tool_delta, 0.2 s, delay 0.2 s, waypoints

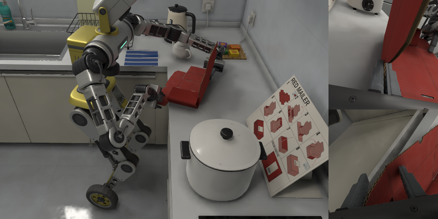R 3 901 1141, 39 72 58, 26 -69 68, 56. L 269 841 1287, -34 26 -90, -94 -6 34, 2. Base. Camera 896, 1 64 77, 100 -2 0

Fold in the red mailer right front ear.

R497508497534500495499 L494501503499499498498 B500500500
